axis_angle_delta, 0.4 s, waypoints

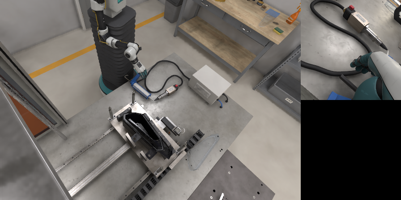R 429 -231 80, -6 14 -99, 99 -8 -7, 94, tips 15 -8 124, 21 101 125, 4 101 125, -12 102 121, -28 101 104. Base. Camera 865 -1038 1182, -18 48 -86, 85 51 11

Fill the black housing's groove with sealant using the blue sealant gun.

position: 0.1 -0.1 -4.2; rotation: -0.39 -0.92 0.00 5.0; gripper: 9.4; thumb: 0.0 0.0 0.0; index: 0.0 0.0 0.1; middle: 0.0 0.0 0.0; ring: 0.0 0.0 0.0; little: 0.0 0.0 0.0
base: 0.0 0.0 0.0
